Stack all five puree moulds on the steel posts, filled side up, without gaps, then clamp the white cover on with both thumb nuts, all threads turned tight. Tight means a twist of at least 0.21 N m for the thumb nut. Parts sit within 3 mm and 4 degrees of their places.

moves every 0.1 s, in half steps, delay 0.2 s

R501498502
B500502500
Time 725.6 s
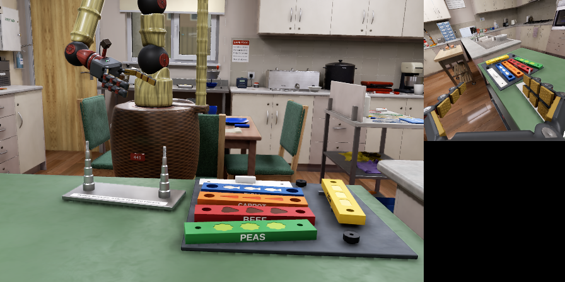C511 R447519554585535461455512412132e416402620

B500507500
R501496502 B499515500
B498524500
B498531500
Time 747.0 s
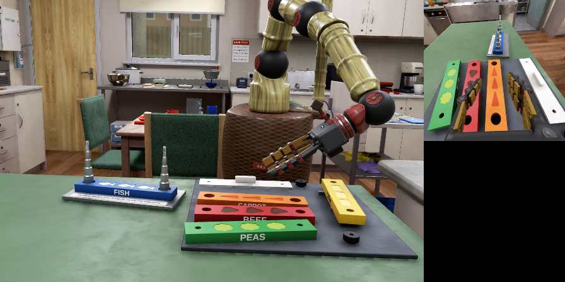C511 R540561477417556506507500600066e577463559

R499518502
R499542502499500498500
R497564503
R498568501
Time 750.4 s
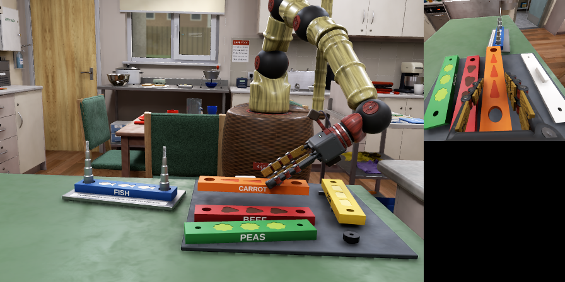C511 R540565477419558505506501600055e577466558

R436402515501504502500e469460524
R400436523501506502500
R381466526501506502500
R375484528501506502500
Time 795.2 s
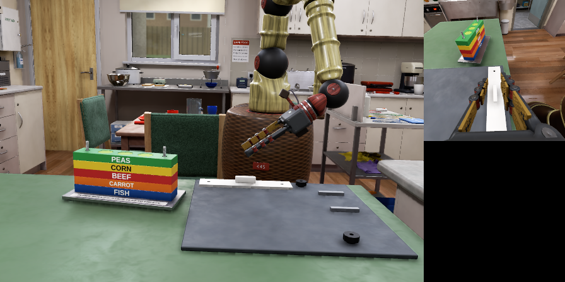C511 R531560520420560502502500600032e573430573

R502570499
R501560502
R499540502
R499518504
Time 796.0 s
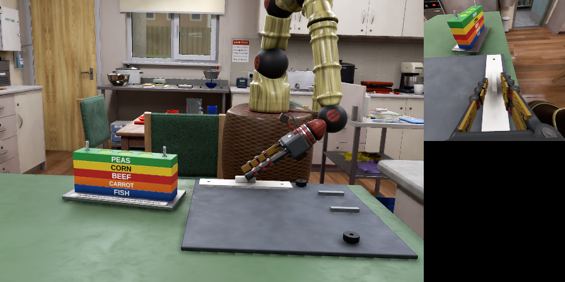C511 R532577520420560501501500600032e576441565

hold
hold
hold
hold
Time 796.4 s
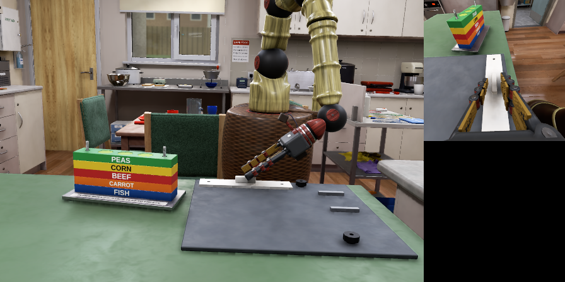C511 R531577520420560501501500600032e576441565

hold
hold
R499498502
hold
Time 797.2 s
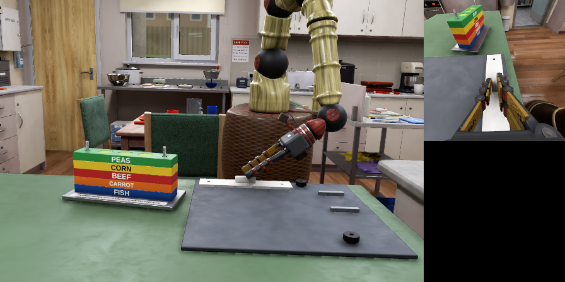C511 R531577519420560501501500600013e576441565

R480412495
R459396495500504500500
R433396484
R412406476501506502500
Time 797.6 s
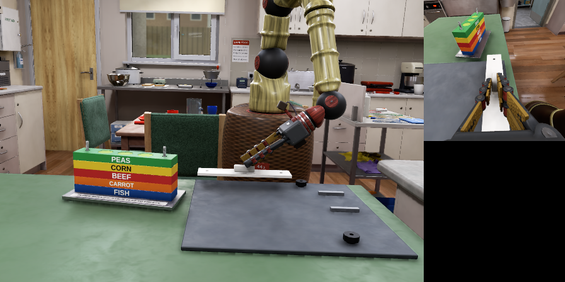C511 R528563518421561501502501600013e572431572

R395420470501506502500
R389428468501508502500
R382442468501508502500
R376458469499508502500
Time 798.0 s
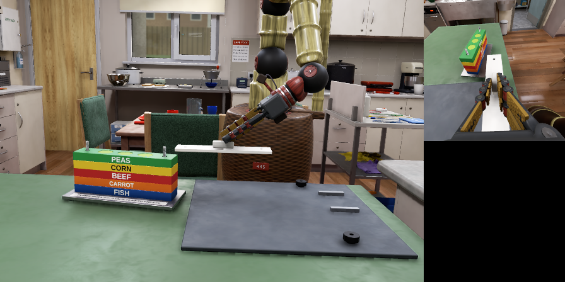C511 R511548513421561504505500600013e564424575

R373472466499506502500
R372480467499506502500
R371482465499506502500
R369484465499506502500
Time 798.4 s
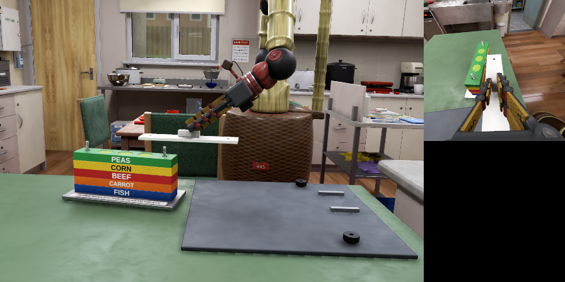C511 R487541506421561509511500599013e552422573

R371482465501506502500
R378486467501506502500
R400498473498504501500
R428510481498502501500
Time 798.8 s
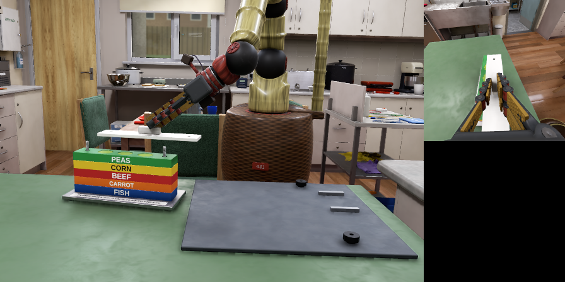C511 R458538497422561514517499599013e537428565

R462514490
R489512497499500502500
R502506499
hold
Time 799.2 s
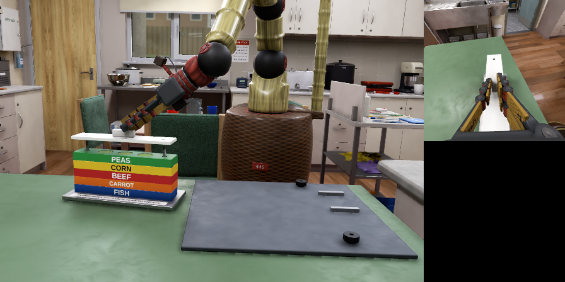C511 R448540494422561515518500598013e532432562

hold
hold
hold
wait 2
R503496503
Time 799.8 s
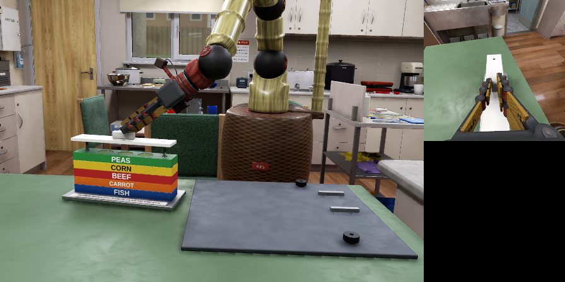C511 R448541494422560515518500598013e532433561

hold
R502494501
hold
hold
hold
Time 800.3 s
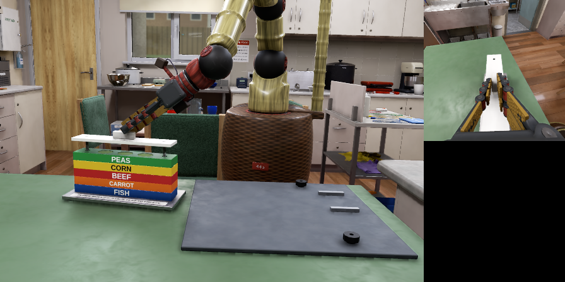C511 R448541494422560514518500598013e532433561

R501500504501500502500
R504506505
R503514503
R502518501
R501522502
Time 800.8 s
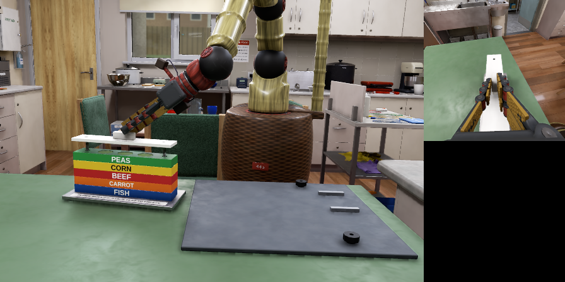C511 R449542494421560515518500598013e532434561

R501522502
R501520502
R501516502
R501510502
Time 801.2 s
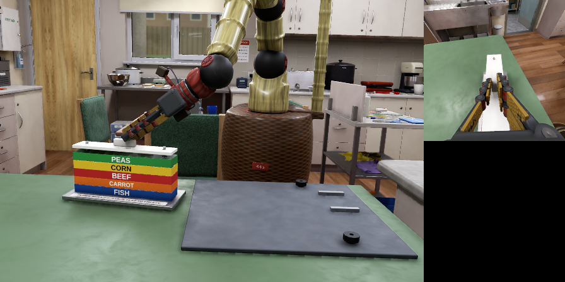C511 R449547494421560515518500598013e532436559

R501504504500500500500
hold
hold
R501496502
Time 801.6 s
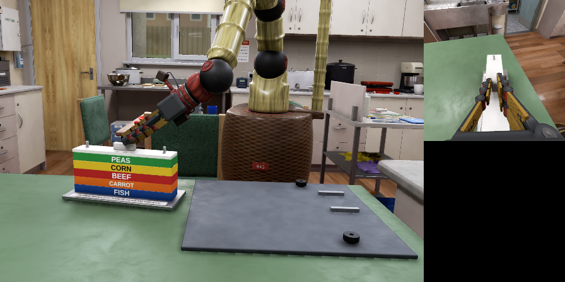C511 R449549494421560515518500598013e531438558

hold
hold
hold
hold
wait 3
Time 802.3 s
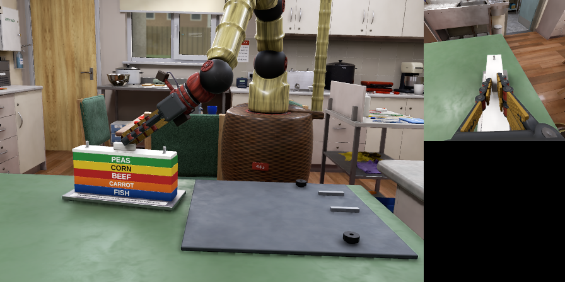C511 R449549494421560515518500598013e531438558

R501496502500500500519
hold
hold
hold
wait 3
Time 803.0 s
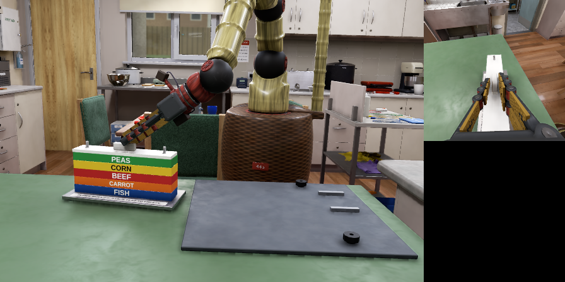C511 R449548494421560515518500598026e531438558

hold
R501478498500498500514
R504458486499492498500
R512450449499478498500
R522460410499460498500
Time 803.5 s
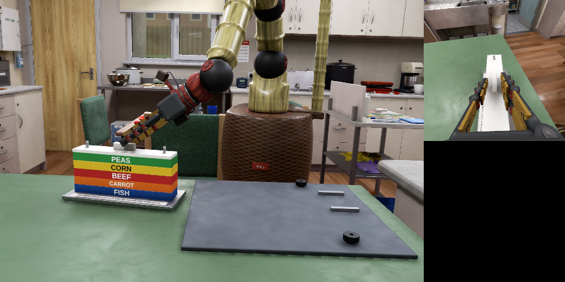C511 R449548494421560515518499598032e531437559

R534480382499448498500
R543494371499442498500
R555502374500440500500
R566500377498440501500
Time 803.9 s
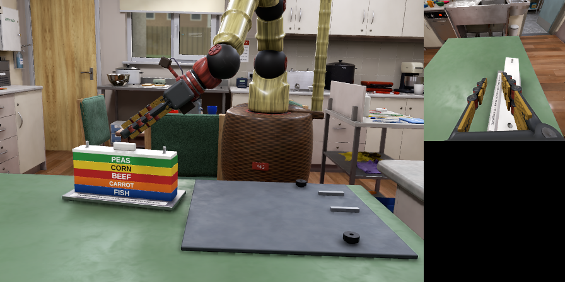C511 R454540474421561492490500599045e535434559

R579500385498440499500
R587500391498440499500
R596502399499440498500
R602504406500440500500
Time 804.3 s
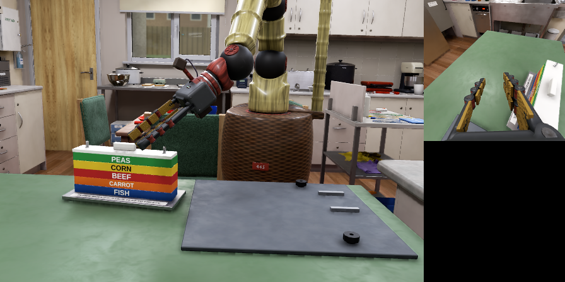C511 R466541453429561466456499590046e538434558

R612504413498442499500
R617506422498442499500
R622506433499442498500
R627508442499442498500
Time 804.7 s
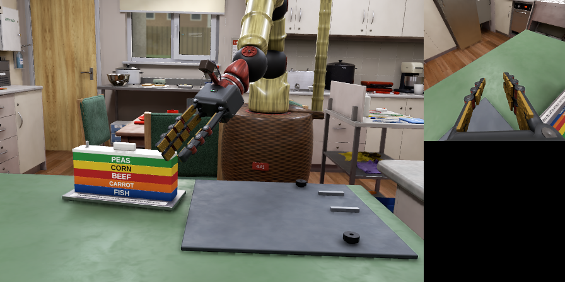C511 R490542432451561438422499562046e543437557

R632510453499444498500
R635514463499444498500
R638512472499444498500
R637516483499444498500
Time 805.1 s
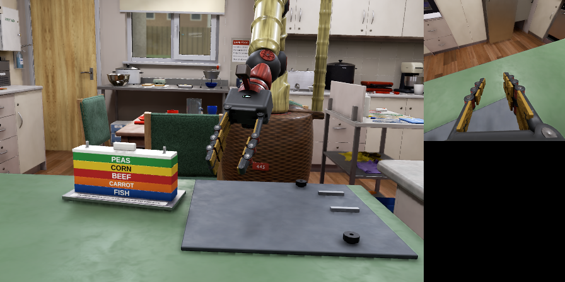C511 R513545422474562426405499532046e546441559

R640516495502444499500
R638518503504444499500
R641516511506442500500
R637518520511442501500
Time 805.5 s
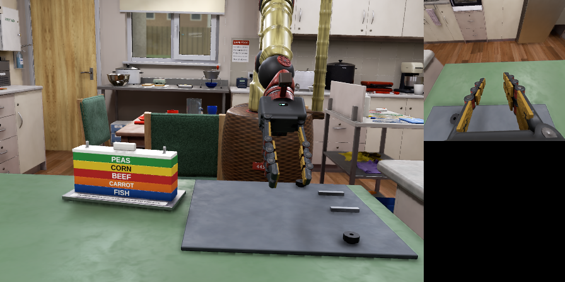C511 R540548418503563422400499496046e550452563

R630518531518440505500
R620518540524440510500
R599516546527442515500
R577516548529444521500e520504448
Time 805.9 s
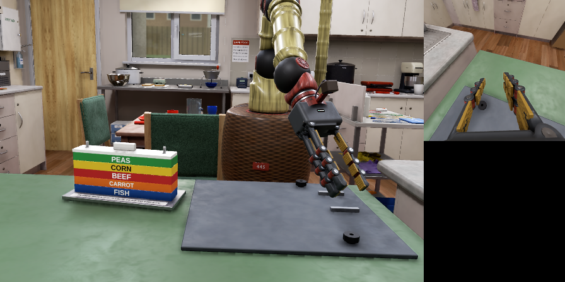C511 R568552421530569434409499458046e554454560

R546514545531448526500
R524512539532452532500
R498512530532456537500
R481514520531458541500
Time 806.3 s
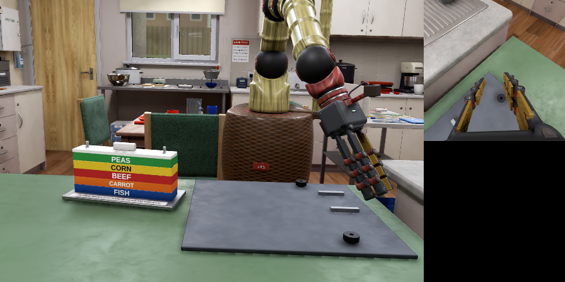C511 R584556431538586466435499424046e559452549

R462518505528460546500
R453524495524464547500
R458540491516470539500
R469548492510478528500
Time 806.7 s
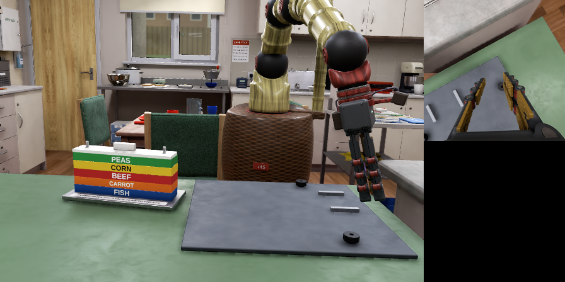C511 R581559433521597490457500410046e563457541

R482540497505486517500
R490524501
hold
R497500505
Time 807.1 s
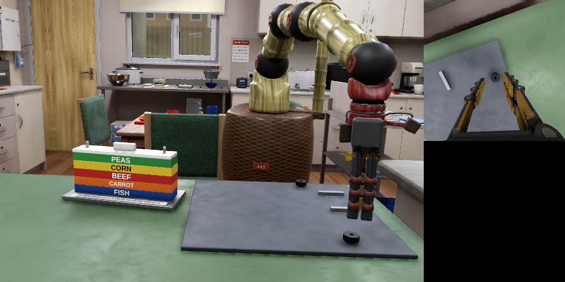C511 R575568431501600500472501404046e567468533

hold
hold
hold
hold
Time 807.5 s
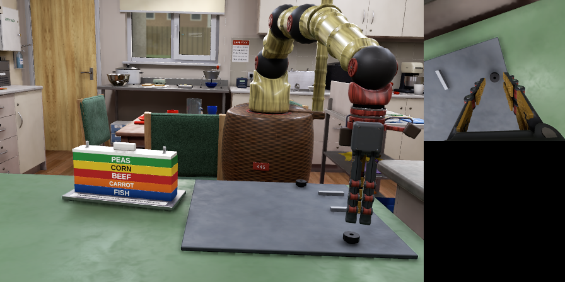C511 R575569431500600500473500404046e567469532

hold
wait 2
R497496505
R495496506
hold
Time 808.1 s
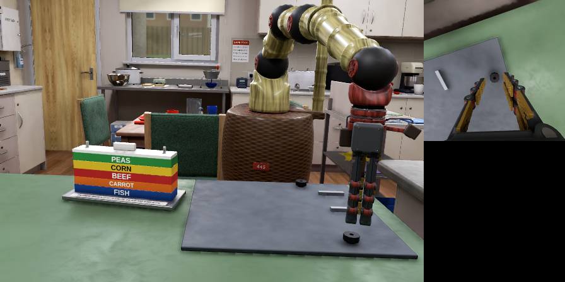C511 R575569431499600500473500404046e567469532

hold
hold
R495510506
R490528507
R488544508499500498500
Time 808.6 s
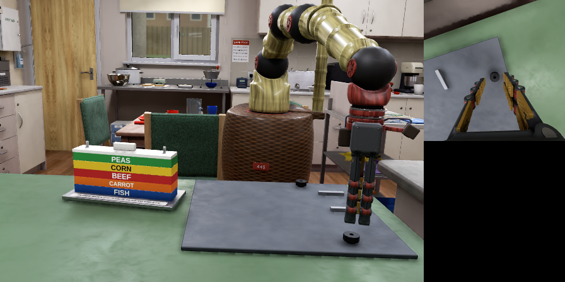C511 R574569431500600500473500404046e567469532

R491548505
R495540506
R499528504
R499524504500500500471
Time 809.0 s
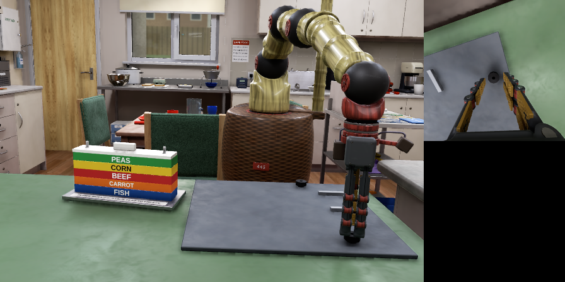C511 R572577431500600500473500404046e566473532

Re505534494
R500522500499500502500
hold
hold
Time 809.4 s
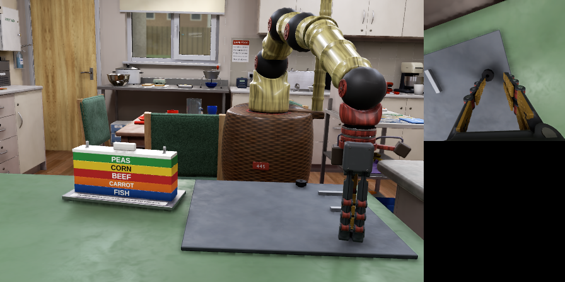C511 R572578432501600501473501404047e565476530

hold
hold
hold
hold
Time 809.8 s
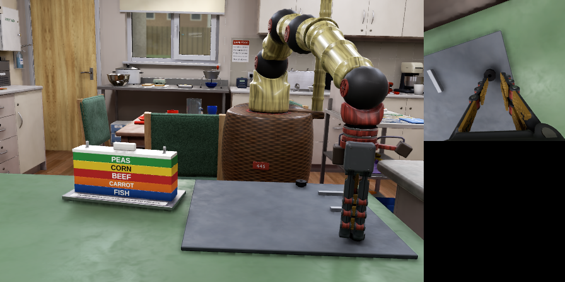C511 R573578432501600502473503404022e566477530

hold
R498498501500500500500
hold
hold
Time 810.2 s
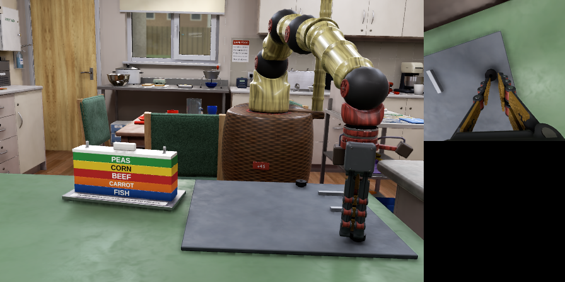C511 R573578432501600502473503404019e566477530

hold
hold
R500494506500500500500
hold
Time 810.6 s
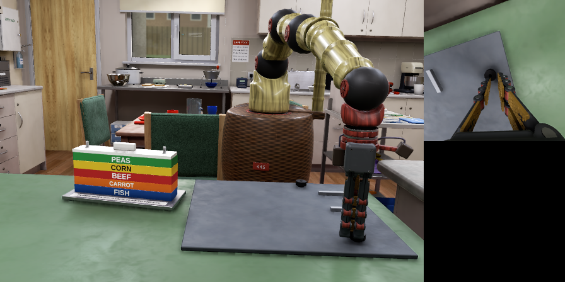C511 R573578432502600503473503404018e565476530

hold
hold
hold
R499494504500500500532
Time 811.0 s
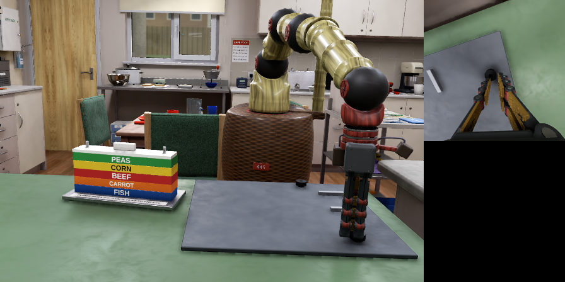C511 R573578432502600504473504404018e565476530

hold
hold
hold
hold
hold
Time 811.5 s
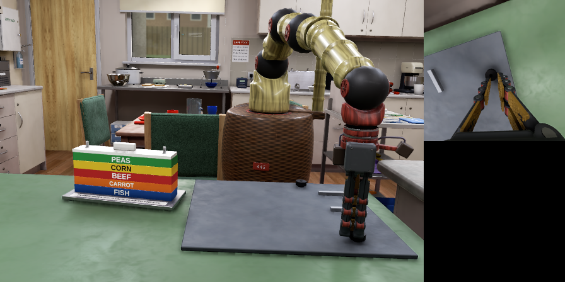C511 R573578432502600504473504404018e565475530

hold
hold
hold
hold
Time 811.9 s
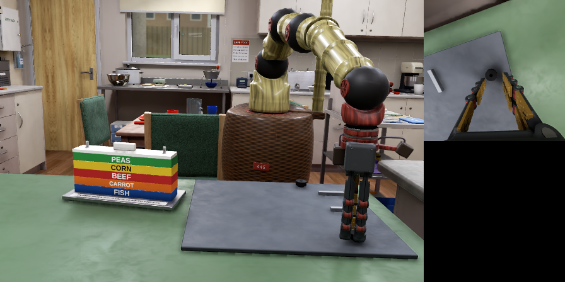C511 R573578432502600504473504404047e565475530

R499492502496500501500
R497486503492502502500
R497472503492502502500
R497454503
